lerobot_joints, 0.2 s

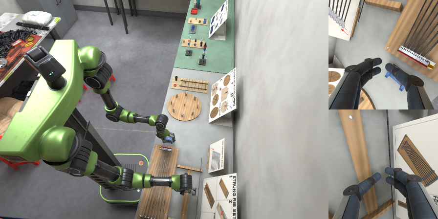R joints 1 14 79 2 -103 10, 600 -243 864, 49 -10 -87, 85 -16 50, 8, tips 0 -13 146, 12 12 146, -12 12 146. L joints -14 -7 108 13 -104 23, 470 107 896, 54 -8 -84, -83 -20 -52, 8, tips 0 13 145, 12 -12 146, -12 -12 146. Torso joints 729. Base. Camera 474 -470 2178, -4 55 -83, 100 2 -3
{"right_j1.pos": 1.4, "right_j2.pos": 13.6, "right_j3.pos": 79.1, "right_j4.pos": 1.5, "right_j5.pos": -102.5, "right_j6.pos": 9.6, "right_grip.pos": 6, "right_thumb_x.pos": 0.0, "right_thumb_y.pos": -13.1, "right_thumb_z.pos": 145.7, "right_index_x.pos": 11.5, "right_index_y.pos": 12.1, "right_index_z.pos": 146.5, "right_middle_x.pos": -11.5, "right_middle_y.pos": 12.0, "right_middle_z.pos": 146.1, "left_j1.pos": -14.1, "left_j2.pos": -6.9, "left_j3.pos": 107.7, "left_j4.pos": 12.7, "left_j5.pos": -104.3, "left_j6.pos": 23.4, "left_grip.pos": 6, "left_thumb_x.pos": 0.0, "left_thumb_y.pos": 13.3, "left_thumb_z.pos": 145.3, "left_index_x.pos": 11.5, "left_index_y.pos": -11.8, "left_index_z.pos": 146.3, "left_middle_x.pos": -11.5, "left_middle_y.pos": -11.8, "left_middle_z.pos": 146.3, "t1.pos": 729.0, "forward.pos": 0.0, "left.pos": 0.0, "turn_left.pos": 0.0}

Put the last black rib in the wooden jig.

{"right_j1.pos": 2.0, "right_j2.pos": 18.4, "right_j3.pos": 71.3, "right_j4.pos": 1.4, "right_j5.pos": -99.6, "right_j6.pos": 8.5, "right_grip.pos": 7, "right_thumb_x.pos": 0.0, "right_thumb_y.pos": -13.0, "right_thumb_z.pos": 145.3, "right_index_x.pos": 11.5, "right_index_y.pos": 12.0, "right_index_z.pos": 146.5, "right_middle_x.pos": -11.5, "right_middle_y.pos": 12.1, "right_middle_z.pos": 146.1, "left_j1.pos": -14.1, "left_j2.pos": -7.0, "left_j3.pos": 107.8, "left_j4.pos": 12.8, "left_j5.pos": -104.2, "left_j6.pos": 23.4, "left_grip.pos": 7, "left_thumb_x.pos": 0.0, "left_thumb_y.pos": 14.0, "left_thumb_z.pos": 145.8, "left_index_x.pos": 11.5, "left_index_y.pos": -12.1, "left_index_z.pos": 146.4, "left_middle_x.pos": -11.5, "left_middle_y.pos": -12.1, "left_middle_z.pos": 146.4, "t1.pos": 728.9, "forward.pos": 0.0, "left.pos": -0.1, "turn_left.pos": 0.0}
